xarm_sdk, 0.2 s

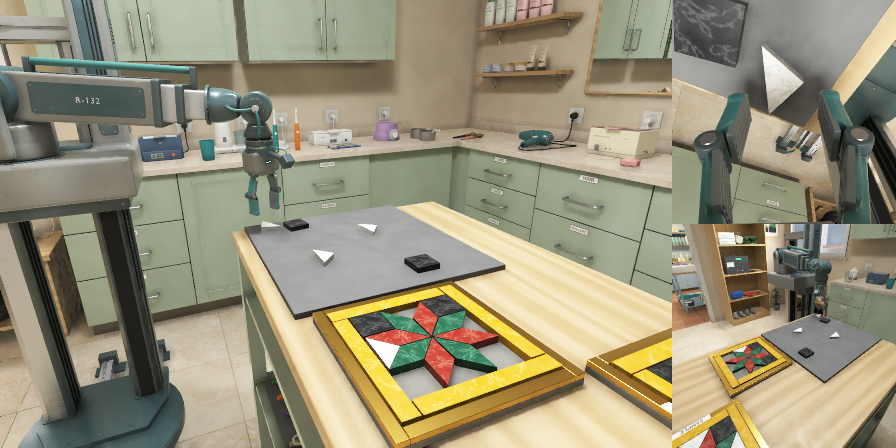R 177 489 71, -1 0 -100, 48 -88 0, 50. Base. Camera 1094 316 346, -88 34 -33, 37 93 -3
arm.set_servo_cartesian([176.9, 488.9, 71.3, 179.9, 0.4, 28.7])
arm.set_gripper_position(440)
base.move(0.0, 0.0, 0.0)

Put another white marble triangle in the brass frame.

arm.set_servo_cartesian([176.9, 488.9, 50.3, 180.2, -0.2, 28.7])
base.move(0.3, 0.0, 0.0)
